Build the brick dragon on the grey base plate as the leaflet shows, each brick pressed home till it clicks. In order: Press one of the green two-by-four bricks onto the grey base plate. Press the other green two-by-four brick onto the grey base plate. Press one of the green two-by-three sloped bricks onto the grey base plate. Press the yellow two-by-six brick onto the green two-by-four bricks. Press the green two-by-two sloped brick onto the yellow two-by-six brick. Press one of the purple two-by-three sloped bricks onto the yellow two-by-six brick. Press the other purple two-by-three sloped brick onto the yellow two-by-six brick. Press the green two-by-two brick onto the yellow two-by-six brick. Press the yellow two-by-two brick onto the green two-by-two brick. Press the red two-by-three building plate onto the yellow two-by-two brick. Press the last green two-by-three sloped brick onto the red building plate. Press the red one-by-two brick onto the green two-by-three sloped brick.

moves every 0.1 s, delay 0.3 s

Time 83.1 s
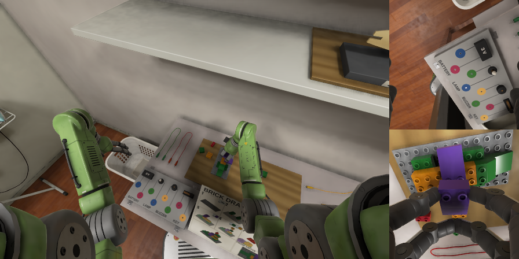C554 R543697346484598510447500415024t518480645i518521646m482505640r482495640e549639264 L411657318500600500581500558126t518574647i518426647m482426647r482574647e443617252

hold
hold
hold
hold
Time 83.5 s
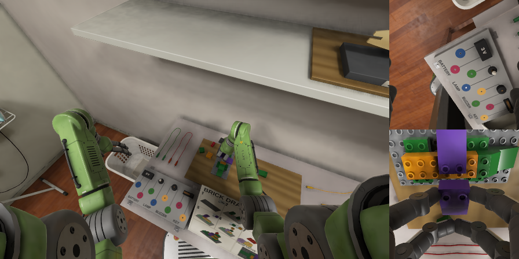C554 R538700348482598508460500408024t518480645i518521646m482505640r482495640e549639265 L411656318500600500581500558126t518574647i518426647m482426647r482574647e443617252

hold
R501499499
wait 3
R500504499500499499500e500495502 Le500501501
R500508500
R500511500
R500512499
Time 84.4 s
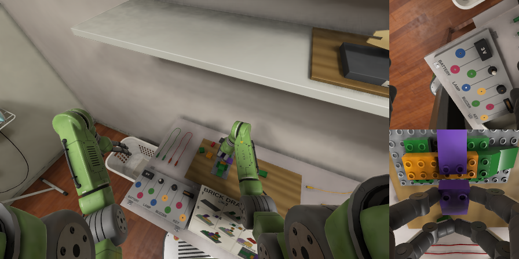C554 R538700348482598508460500409024t518480645i518521646m482505640r482495640e549639265 L411657318500600500581500558126t518574647i518426647m482426647r482574647e443617252

R501509499500500500500
R502506499
R501504499
R500504499
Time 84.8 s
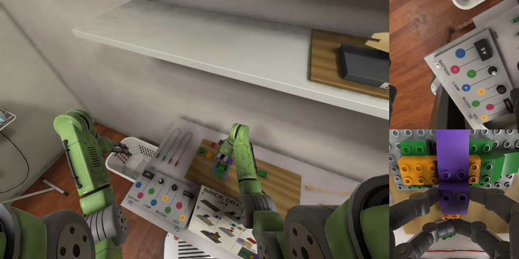C554 R538705348482598507460500408024t518480645i518521646m482505640r482495640e549639266 L411658318500600500581500558126t518574647i518426647m482426647r482574647e443618252

R500505499
R501507498
R501509497
R502510497
